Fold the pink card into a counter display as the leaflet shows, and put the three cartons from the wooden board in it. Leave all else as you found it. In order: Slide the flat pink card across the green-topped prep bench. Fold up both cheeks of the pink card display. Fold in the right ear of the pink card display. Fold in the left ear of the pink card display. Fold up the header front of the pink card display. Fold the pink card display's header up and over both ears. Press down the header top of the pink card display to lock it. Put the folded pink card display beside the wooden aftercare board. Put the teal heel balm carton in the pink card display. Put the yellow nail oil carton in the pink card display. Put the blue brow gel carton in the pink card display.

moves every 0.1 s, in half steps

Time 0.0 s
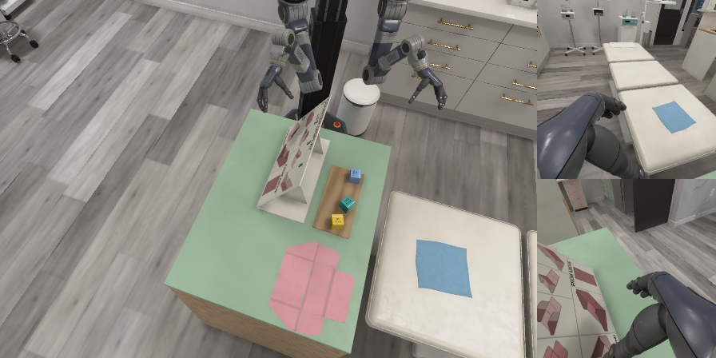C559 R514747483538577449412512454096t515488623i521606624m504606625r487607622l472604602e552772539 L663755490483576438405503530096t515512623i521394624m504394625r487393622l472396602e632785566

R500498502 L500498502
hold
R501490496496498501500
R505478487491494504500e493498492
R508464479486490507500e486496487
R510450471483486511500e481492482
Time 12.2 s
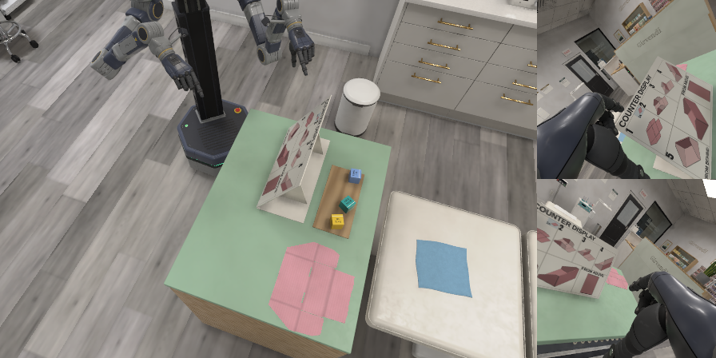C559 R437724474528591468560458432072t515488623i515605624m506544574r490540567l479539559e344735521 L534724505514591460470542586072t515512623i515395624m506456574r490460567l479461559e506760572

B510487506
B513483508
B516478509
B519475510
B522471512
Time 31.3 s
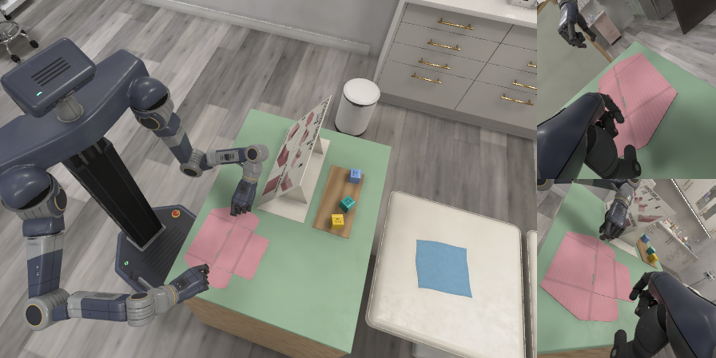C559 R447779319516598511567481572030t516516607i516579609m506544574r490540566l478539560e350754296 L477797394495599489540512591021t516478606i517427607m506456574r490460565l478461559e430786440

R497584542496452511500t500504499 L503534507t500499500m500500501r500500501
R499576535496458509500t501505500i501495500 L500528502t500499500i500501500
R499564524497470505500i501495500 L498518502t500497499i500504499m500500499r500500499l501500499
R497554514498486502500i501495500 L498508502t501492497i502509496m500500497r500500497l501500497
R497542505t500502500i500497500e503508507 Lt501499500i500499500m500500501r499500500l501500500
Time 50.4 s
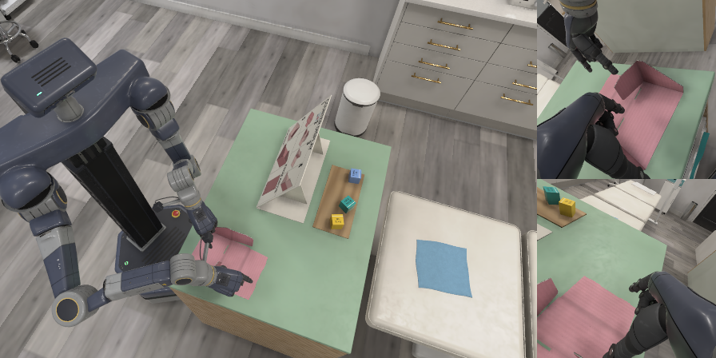C559 R475780325504596528595505471071t515488623i515604624m506543574r490540566l478539559e374744296 L446783363495600504443494582071t515512623i515398625m506456574r490460566l478461560e424787433

R391488502485478503500 L588458500485474511500i500497499
R382502508485476503500e410508481 L606486500483470515500
R384508525485476505500e415506486 L614500501480466516500e528490502
R391510545483474505500e430506494 L616502504480466516500
R404510568483472505500e455504499 L618502502481466514500
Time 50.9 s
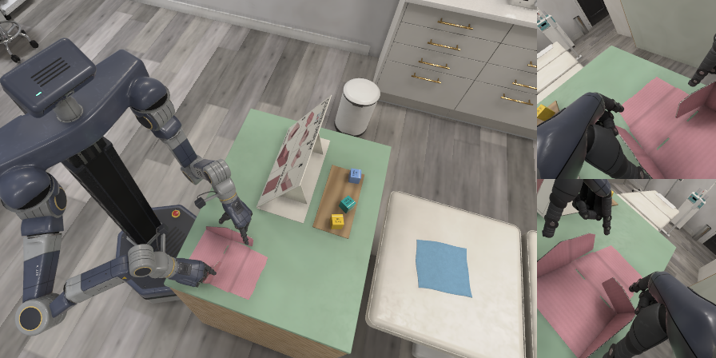C559 R442780330497599511600504493071t515488623i515604624m506543574r490540566l478539559e351746292 L477777362482597482421496561072t515512623i515395624m506456574r490460566l478461560e434784430

R419510585482472507500e484500499 L614502501481466514500
R436522581485476505500e501504504 L600504502481470512500
R456536566489482504500e505512507 L579504502486476509500
R473548541493488503500 L551502500491482504500
R486556519 L525500499496490501500
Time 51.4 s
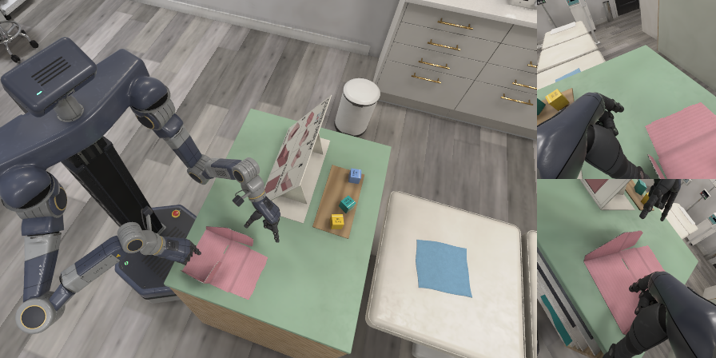C559 R429789346493600499599507510071t515488623i515604624m506543574r490540566l478539559e348749293 L499778361478591466409495542072t515512623i515395624m506456574r490460566l478461560e440781428

R495556505 L510500500498496500500
R498550502
R498540502
R498528502
R500514502 L498498502
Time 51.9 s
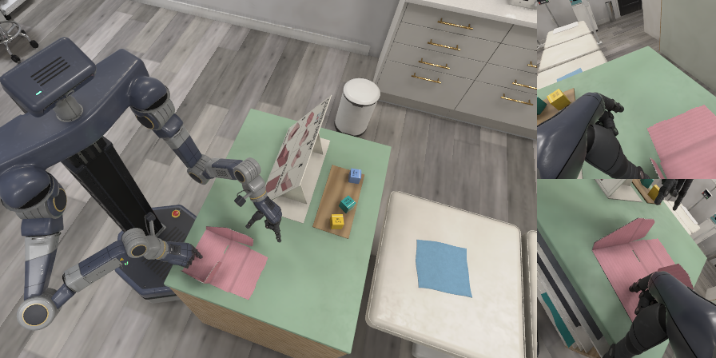C559 R429799346494600499599506510071t515488623i514604624m506543574r490540566l478539559e344754296 L500778361479591465409495541072t515512623i515395624m506456574r490460566l478461560e441781428

Ri501502500
hold
hold
R498510500i502502500 L498520500
L496544499
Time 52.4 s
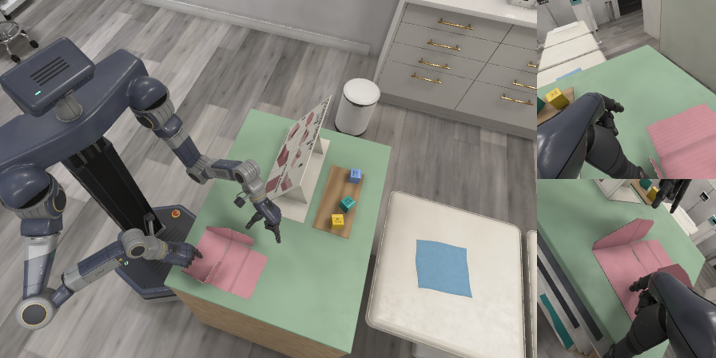C559 R429799346496600499599504510071t515488623i515605624m506543574r490540566l478539559e343755296 L500781361479591465409495541072t515512623i515395624m506456574r490460566l478461560e440781428

L495566497500498500500
L493576492
Ri502502500 L493568484
L493548476
L491522465502502498500
